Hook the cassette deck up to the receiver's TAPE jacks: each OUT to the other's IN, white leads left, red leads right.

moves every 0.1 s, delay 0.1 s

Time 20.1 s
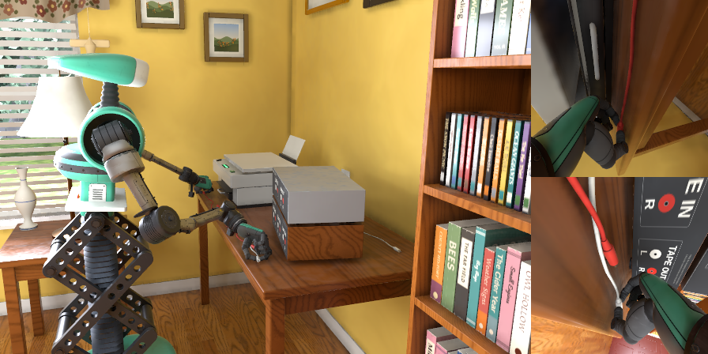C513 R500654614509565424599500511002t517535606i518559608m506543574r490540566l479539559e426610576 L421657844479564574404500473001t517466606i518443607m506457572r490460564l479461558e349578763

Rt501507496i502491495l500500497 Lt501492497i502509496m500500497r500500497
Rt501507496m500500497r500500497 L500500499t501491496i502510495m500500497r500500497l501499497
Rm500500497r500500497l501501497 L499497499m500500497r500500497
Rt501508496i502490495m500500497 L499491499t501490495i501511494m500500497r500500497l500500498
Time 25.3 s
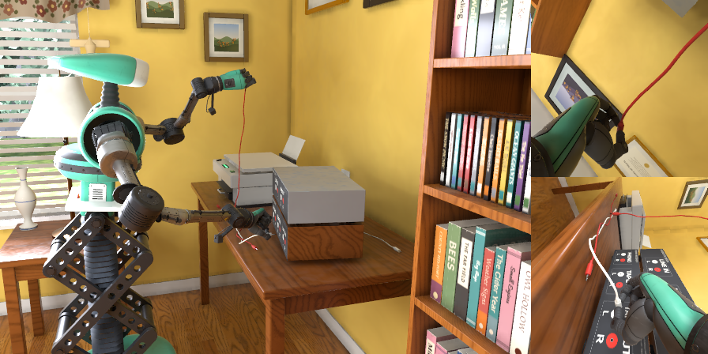C513 R510636631574563522489479597001t518535606i519557608m506545563r490543556l478542551e423587538 L490506720552475582416500554001t517466607i518443608m506455563r490457556l478458551e404561749

L503497484501502500500
L502497484
L502497484
L502497486
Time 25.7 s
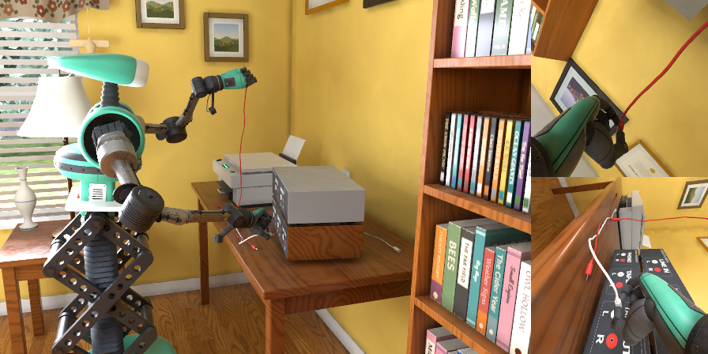C513 R510636631574563522489479597001t518535606i519557608m506545563r490543556l478542551e423587538 L491504714553474581416500555001t517466607i518443608m506455563r490457556l478458551e408559746

L502497488
L501498492
hold
L499500500
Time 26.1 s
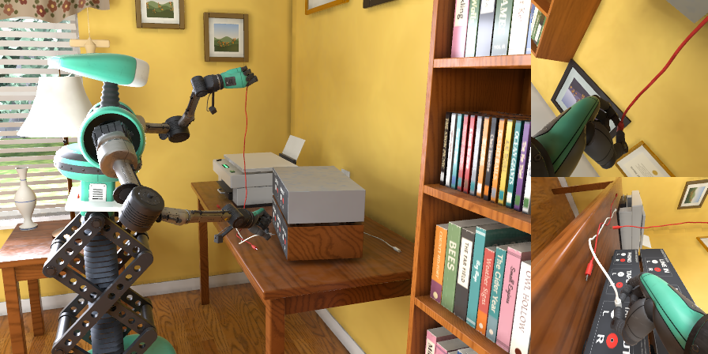C513 R510636631574563522489479597001t518535606i519557608m506545563r490543556l478542551e423587538 L492504710553474581416500555001t517466607i518443608m506455563r490457556l478458551e410558744

hold
hold
hold
hold
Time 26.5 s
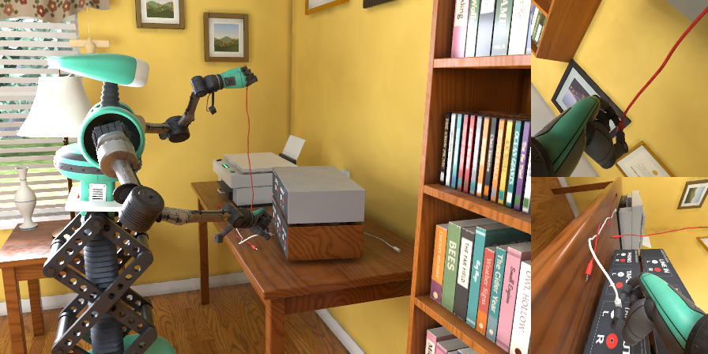C513 R510636631574563522489479597001t518535606i519557608m506545563r490543556l478542551e423587538 L492504710553474581417500555001t517466607i518443608m506455563r490457556l478458551e410558744

hold
hold
hold
hold
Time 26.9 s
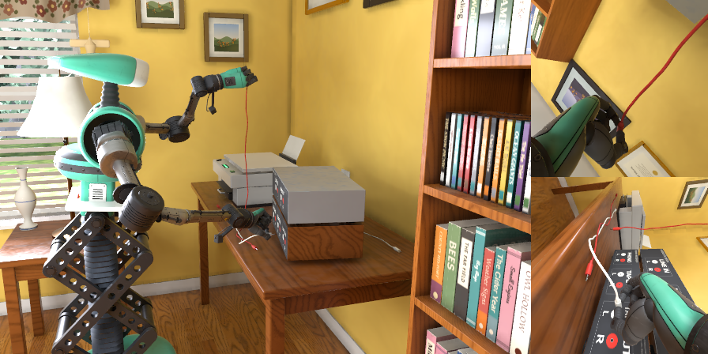C513 R510636631574563522489479597001t518535606i519557608m506545563r490543556l478542551e423587538 L492504710553474581417500555001t517466607i518443608m506455563r490457556l478458551e410558744

hold
hold
hold
hold
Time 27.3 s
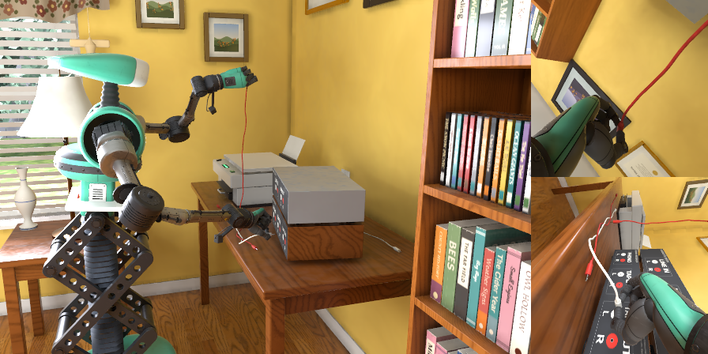C513 R510636631574563522489479597001t518535606i519557608m506545563r490543556l478542551e423587538 L492504710553474581417500555001t517466607i518443608m506455563r490457556l478458551e410558744

hold
hold
hold
hold
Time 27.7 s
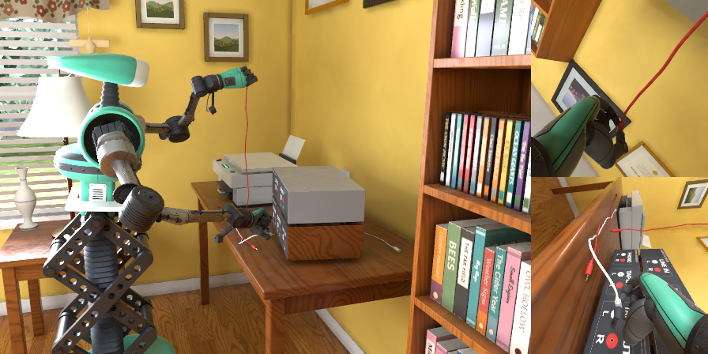C513 R510636631574563522489479597001t518535606i519557608m506545563r490543556l478542551e423587538 L492504710553474581417500555001t517466607i518443608m506455563r490457556l478458551e410558744

hold
hold
hold
hold
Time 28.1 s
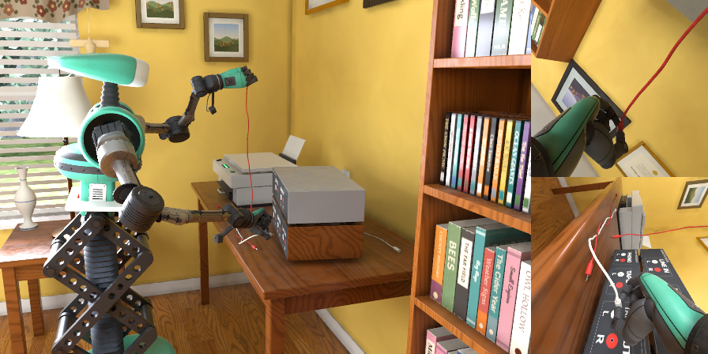C513 R510636631574563522489479597001t518535606i519557608m506545563r490543556l478542551e423587538 L492504710553474581417500555001t517466607i518443608m506455563r490457556l478458551e410558744

hold
hold
hold
hold
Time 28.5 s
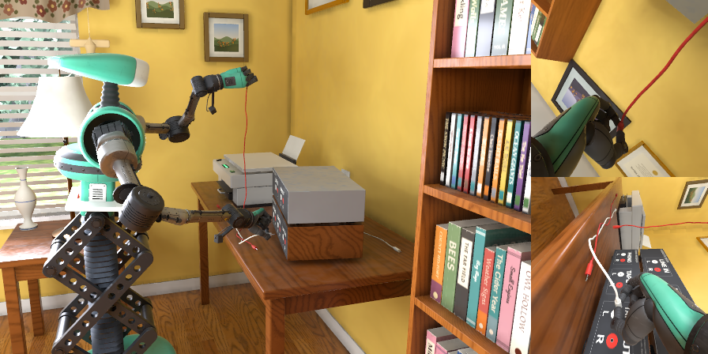C513 R510636631574563522489479597001t518535606i519557608m506545563r490543556l478542551e423587538 L492504710553474581417500555001t517466607i518443608m506455563r490457556l478458551e410558744

hold
hold
hold
hold
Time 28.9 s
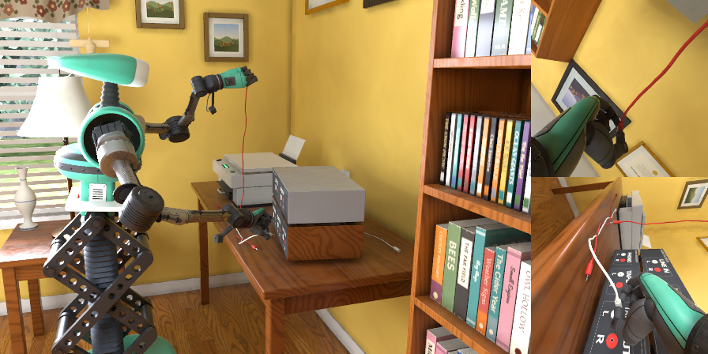C513 R510636631574563522489479597001t518535606i519557608m506545563r490543556l478542551e423587538 L492504710553474581417500555001t517466607i518443608m506455563r490457556l478458551e410558744

hold
hold
hold
hold
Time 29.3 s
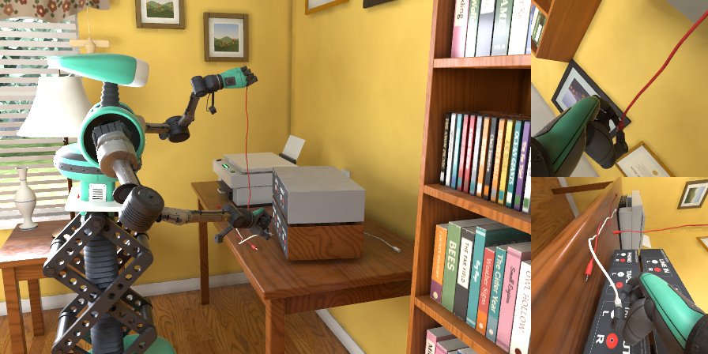C513 R510636631574563522489479597001t518535606i519557608m506545563r490543556l478542551e423587538 L492504710553474581417500555001t517466607i518443608m506455563r490457556l478458551e410558744

hold
hold
hold
hold
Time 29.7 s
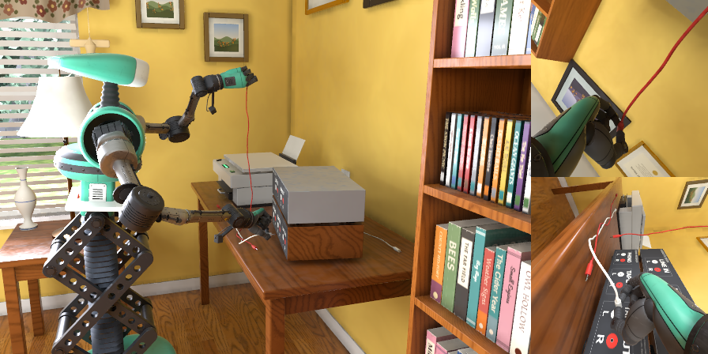C513 R510636631574563522489479597001t518535606i519557608m506545563r490543556l478542551e423587538 L492504710553474581417500555001t517466607i518443608m506455563r490457556l478458551e410558744

hold
hold
hold
hold
